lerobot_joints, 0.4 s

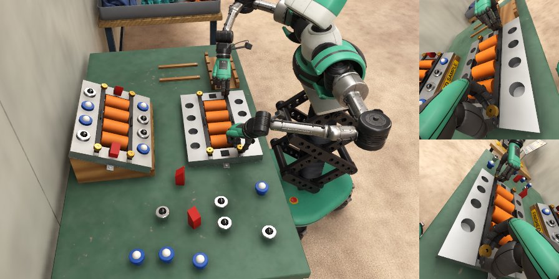R joints 104 46 -93 116 97 -52 -11, 436 -8 55, 0 -1 -100, 19 98 -1, 19, tips 15 30 124, 24 64 125, 6 63 126, -10 40 59, -21 40 54. L joints 87 95 -77 115 116 -61 -48, 430 335 55, 1 1 -100, -49 87 0, 19, tips 14 -31 124, 24 -65 125, 6 -65 125, -10 -40 60, -21 -40 54. Torso joints 188. Base. Camera 657 1311 1061, -8 -71 -70, -99 12 0
{"right_j1.pos": 103.7, "right_j2.pos": 46.0, "right_j3.pos": -93.3, "right_j4.pos": 116.3, "right_j5.pos": 96.9, "right_j6.pos": -51.9, "right_j7.pos": -11.0, "right_grip.pos": 20, "right_thumb_x.pos": 15.4, "right_thumb_y.pos": 30.0, "right_thumb_z.pos": 124.4, "right_index_x.pos": 23.5, "right_index_y.pos": 64.5, "right_index_z.pos": 125.3, "right_middle_x.pos": 6.3, "right_middle_y.pos": 63.0, "right_middle_z.pos": 125.7, "right_ring_x.pos": -9.8, "right_ring_y.pos": 40.0, "right_ring_z.pos": 59.1, "right_little_x.pos": -21.3, "right_little_y.pos": 39.8, "right_little_z.pos": 53.5, "left_j1.pos": 86.6, "left_j2.pos": 95.0, "left_j3.pos": -76.8, "left_j4.pos": 114.8, "left_j5.pos": 116.4, "left_j6.pos": -60.8, "left_j7.pos": -48.0, "left_grip.pos": 20, "left_thumb_x.pos": 14.4, "left_thumb_y.pos": -30.9, "left_thumb_z.pos": 123.8, "left_index_x.pos": 24.2, "left_index_y.pos": -64.7, "left_index_z.pos": 125.2, "left_middle_x.pos": 6.0, "left_middle_y.pos": -64.7, "left_middle_z.pos": 125.0, "left_ring_x.pos": -9.8, "left_ring_y.pos": -40.0, "left_ring_z.pos": 59.7, "left_little_x.pos": -21.2, "left_little_y.pos": -40.4, "left_little_z.pos": 53.7, "t1.pos": 187.7, "forward.pos": 0.0, "left.pos": 0.0, "turn_left.pos": 0.0}

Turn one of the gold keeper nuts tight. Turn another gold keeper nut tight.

{"right_j1.pos": 104.6, "right_j2.pos": 44.1, "right_j3.pos": -94.1, "right_j4.pos": 129.0, "right_j5.pos": 60.0, "right_j6.pos": -64.7, "right_j7.pos": 57.2, "right_grip.pos": 4, "right_thumb_x.pos": 16.2, "right_thumb_y.pos": 41.8, "right_thumb_z.pos": 121.4, "right_index_x.pos": 22.5, "right_index_y.pos": 58.9, "right_index_z.pos": 123.8, "right_middle_x.pos": 6.1, "right_middle_y.pos": 56.7, "right_middle_z.pos": 123.5, "right_ring_x.pos": -9.9, "right_ring_y.pos": 41.0, "right_ring_z.pos": 57.1, "right_little_x.pos": -21.2, "right_little_y.pos": 40.6, "right_little_z.pos": 52.2, "left_j1.pos": 86.8, "left_j2.pos": 79.7, "left_j3.pos": -74.5, "left_j4.pos": 98.1, "left_j5.pos": 124.0, "left_j6.pos": -88.6, "left_j7.pos": -86.4, "left_grip.pos": 4, "left_thumb_x.pos": 16.6, "left_thumb_y.pos": -40.0, "left_thumb_z.pos": 121.0, "left_index_x.pos": 23.0, "left_index_y.pos": -58.1, "left_index_z.pos": 124.1, "left_middle_x.pos": 6.1, "left_middle_y.pos": -60.5, "left_middle_z.pos": 123.4, "left_ring_x.pos": -9.7, "left_ring_y.pos": -41.7, "left_ring_z.pos": 56.2, "left_little_x.pos": -21.3, "left_little_y.pos": -41.5, "left_little_z.pos": 50.7, "t1.pos": 188.5, "forward.pos": -0.1, "left.pos": -0.1, "turn_left.pos": 0.0}
